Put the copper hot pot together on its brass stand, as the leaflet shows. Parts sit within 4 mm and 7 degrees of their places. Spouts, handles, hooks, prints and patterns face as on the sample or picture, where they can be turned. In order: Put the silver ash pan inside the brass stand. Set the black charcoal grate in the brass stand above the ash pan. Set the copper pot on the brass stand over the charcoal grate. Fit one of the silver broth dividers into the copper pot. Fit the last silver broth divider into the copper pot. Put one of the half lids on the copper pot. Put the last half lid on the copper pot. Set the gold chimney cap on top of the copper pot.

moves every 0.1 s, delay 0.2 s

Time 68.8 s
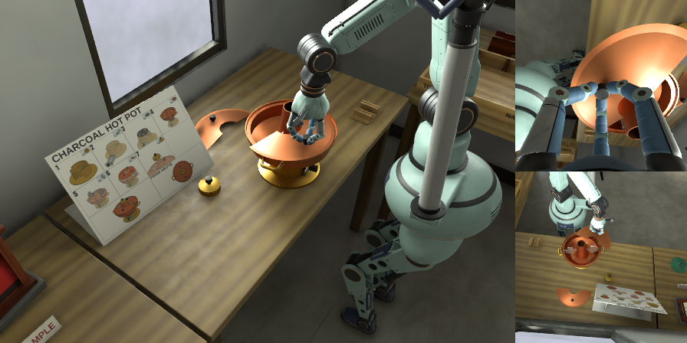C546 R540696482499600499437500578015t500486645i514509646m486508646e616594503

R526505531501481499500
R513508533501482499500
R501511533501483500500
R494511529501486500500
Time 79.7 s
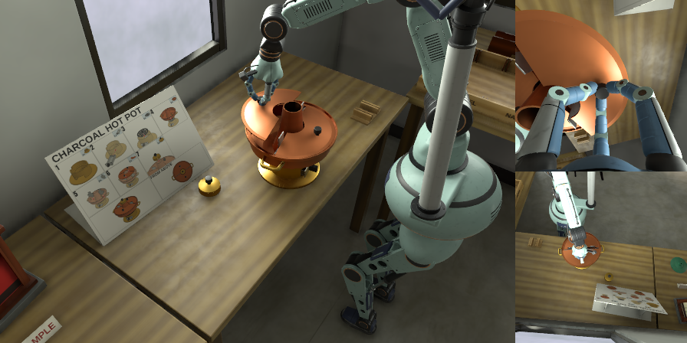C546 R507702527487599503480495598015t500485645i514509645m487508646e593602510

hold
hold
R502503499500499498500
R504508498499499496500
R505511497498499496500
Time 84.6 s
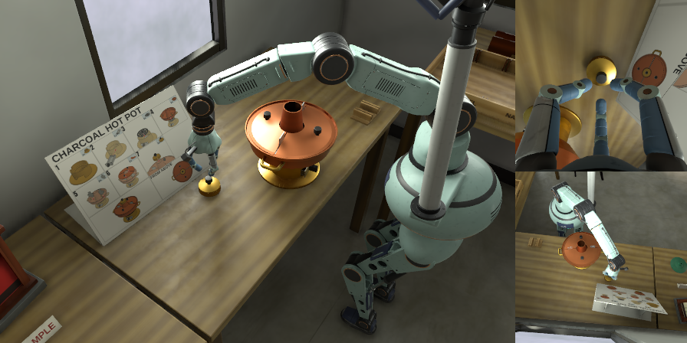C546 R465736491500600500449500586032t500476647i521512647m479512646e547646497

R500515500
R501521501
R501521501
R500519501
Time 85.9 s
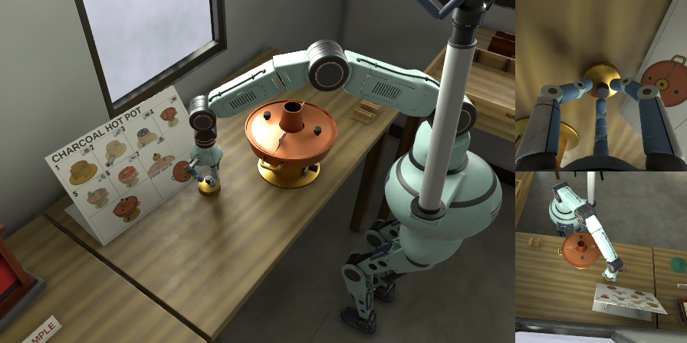C546 R465749492500600500449500586026t500479647i518511647m481511646e545651497

Rt500505500i495497500m504498500
Rt500505500i495497500m504498500
Rt500501500i497499499m501499500
Rt500506496i490495494m509495495
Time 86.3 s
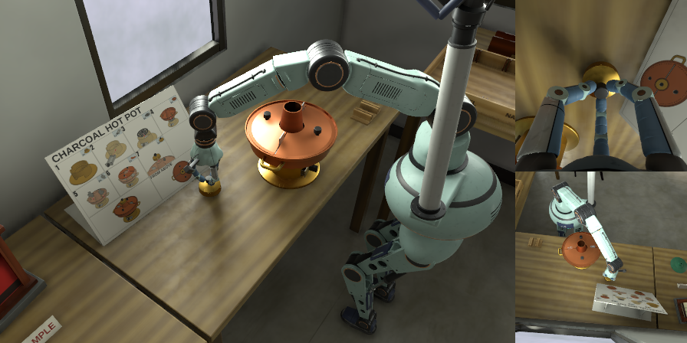C546 R465748492500600500449500586019t500484647i515508648m484509647e545651497

Rt500512493i483490489m516491490
Rt500516491i479488486m521489487
R500498500
R500491500i480489488
R501482500
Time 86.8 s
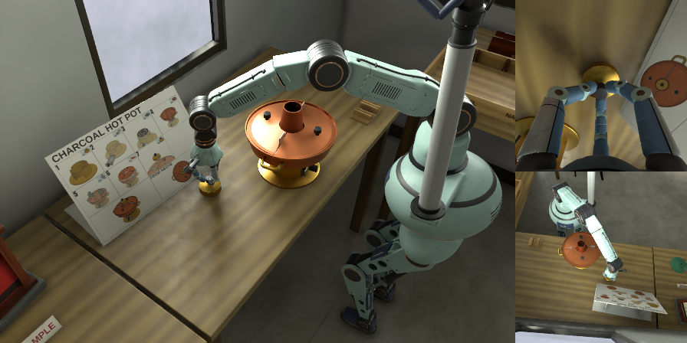C546 R465749492500600500449500586016t500485646i514507646m485508646e545651497

R505469502
R509458504
R513451505
R515449505
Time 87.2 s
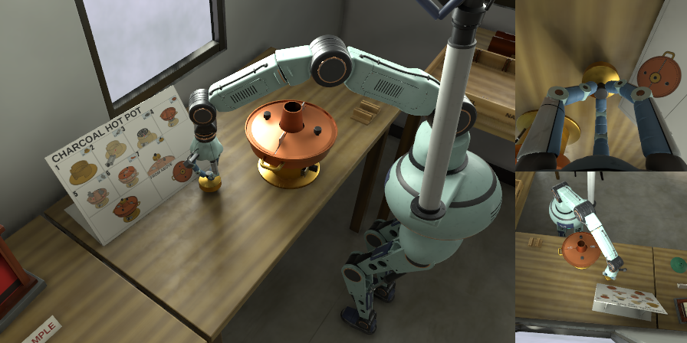C546 R466739492500600500449500586016t500485646i514507646m485509646e549642498

R516447505
R515449506
R515448506
R515448506
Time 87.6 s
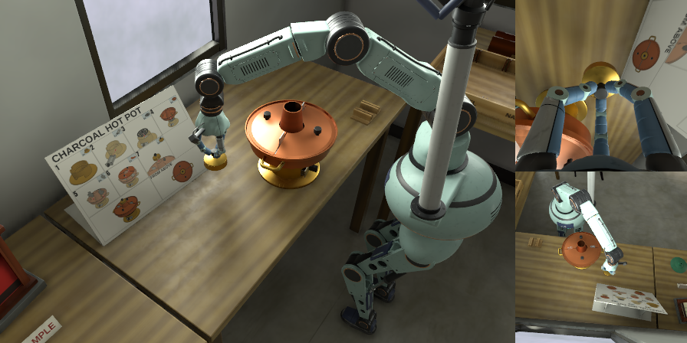C546 R473716494499600500449500586016t500485646i514507646m485509646e558628499

R516449505
R516450506
R518454507
R522460509
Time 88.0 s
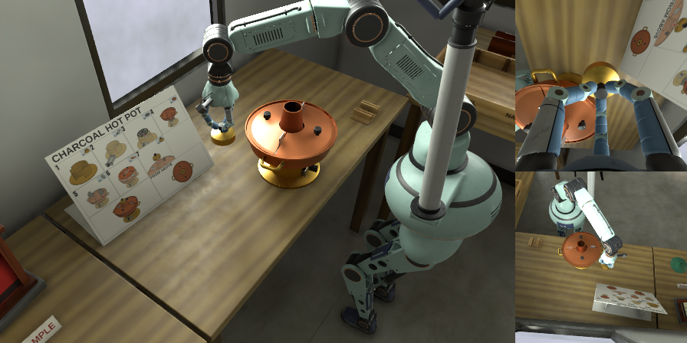C546 R479694497499600500449500586016t500485646i514507646m485509646e567618501

R530470511
R537479514
R543489516
R547497518
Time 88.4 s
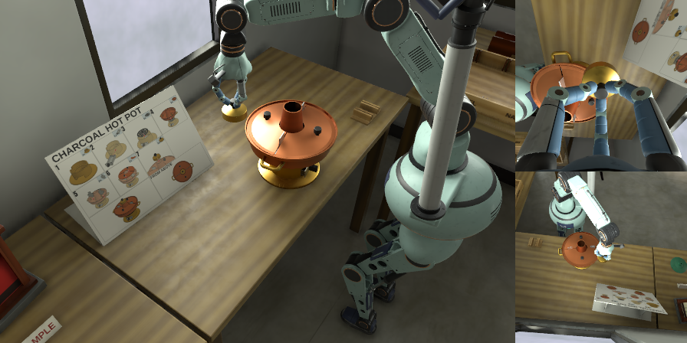C546 R490679501499600500449500586016t500485646i514507646m485509646e580608503

R549504519
R549508518
R546510518
R542511516
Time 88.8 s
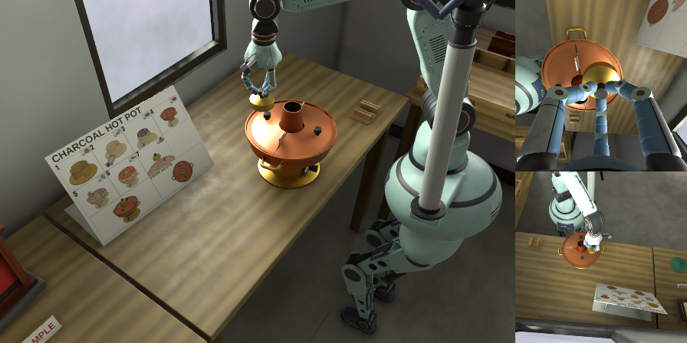C546 R511678509499600500449500586016t500485646i514508646m485509646e600599505

R532510512
R521507508
R510503504
hold
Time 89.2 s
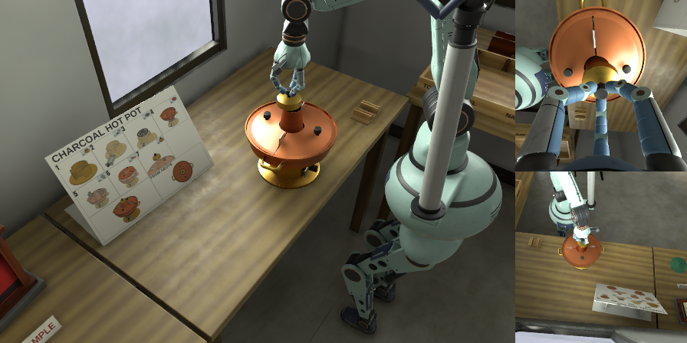C546 R527683515499600500449500586016t500485646i514508646m485509646e612595506

hold
hold
R499505500501500499500
R498510500
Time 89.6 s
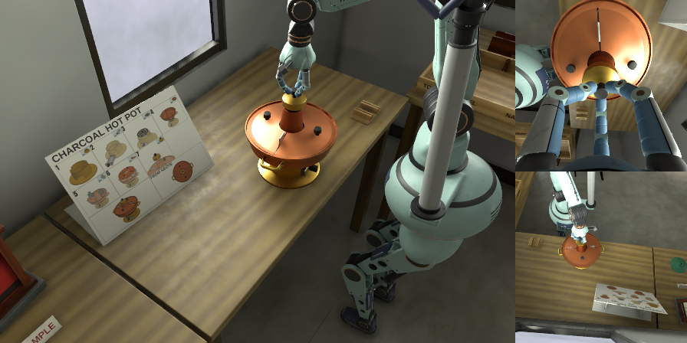C546 R529683515500600500449500586016t500485646i514508646m485509646e612595506

R498511500
R500510500
R500510500
R500509500
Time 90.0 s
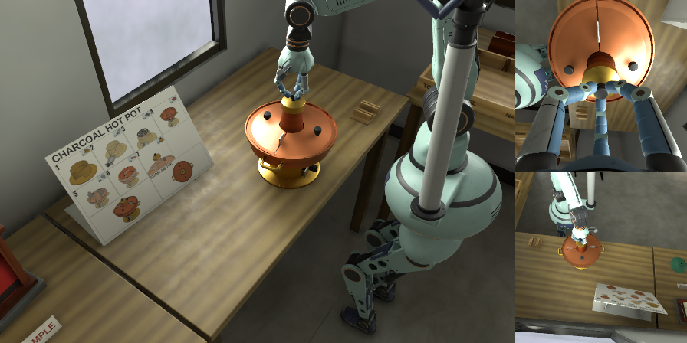C546 R528687515501600501449500586016t500485646i514508646m485509646e610595506

R500506500
hold
hold
Rt500511495i485492492m515492492
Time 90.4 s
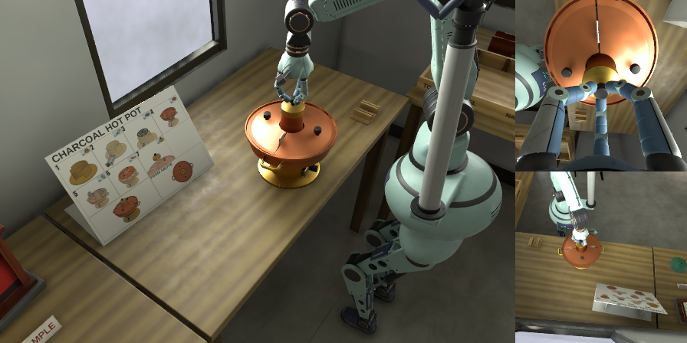C546 R528690515500600501449500586016t500485646i514508646m485509646e609596506

Rt500504499i495497498m505497498
Rt500499500i501500500m499500500
Rt500497500i503501500m497502500
Rt500496500i503502500m497502500
hold
Rt500498500m499500500
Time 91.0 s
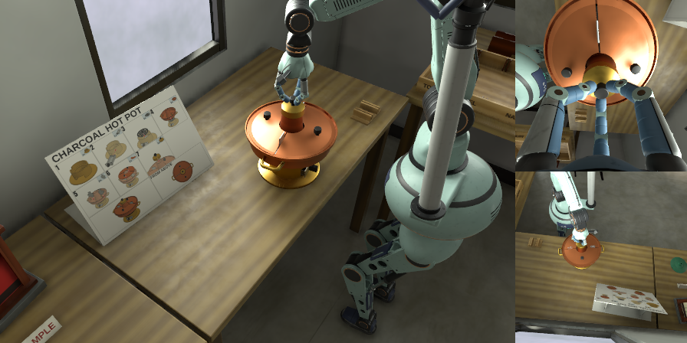C546 R528690515500600501449500586021t500482646i516509647m483510646e609596506

Rt500499500i502501500
Rt500498500i502501500
Rm500501500
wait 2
R500492500t500494500i505503500m495503500
R501482500t500482500i515509500m484509500
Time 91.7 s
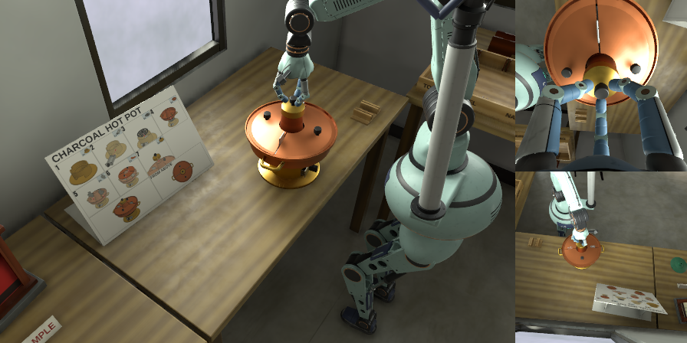C546 R528690515500600501449500586028t500478646i519511647m481511646e609596506

R506472499t500475500i522513500m478512500
R514466498
R525466496m489506500
R532471494
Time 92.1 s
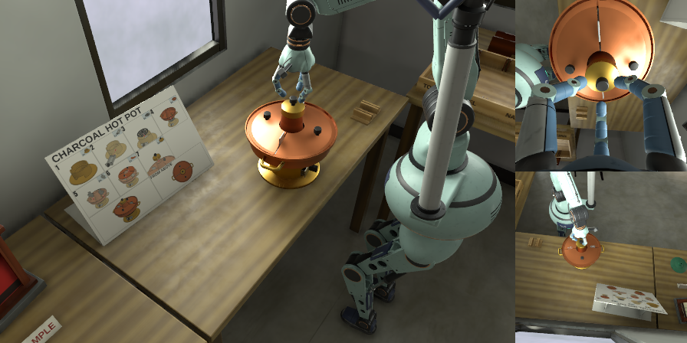C546 R530681515500600501449500586064t500459647i534520647m466520647e615594505

R528479495
R520486497
R509494499
hold
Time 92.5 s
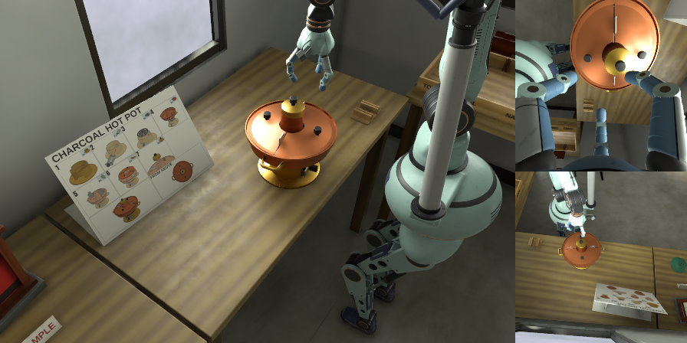C546 R542670513500600501449499586079t500452646i541524647m459524647e628593504

hold
R500500500
hold
hold
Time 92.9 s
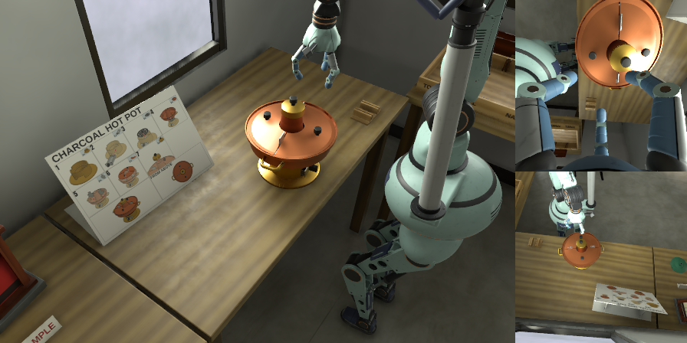C546 R543669513500600501449500586079t500452646i541524647m459524647e629593504

hold
hold
hold
hold
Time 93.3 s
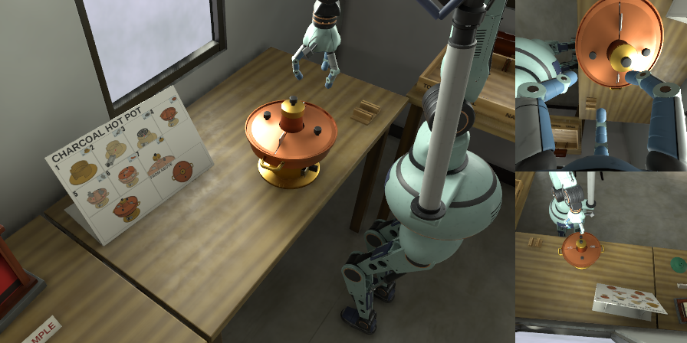C546 R543669513500600501449500586079t500452646i541524647m459524647e629593504

hold
hold
hold
hold
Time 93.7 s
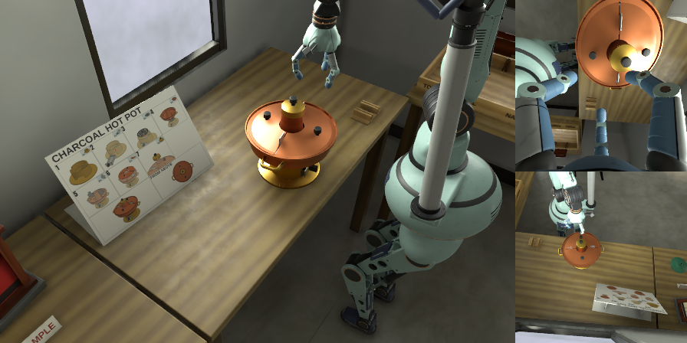C546 R543669513500600501449500586079t500452646i541524647m459524647e629593504

done
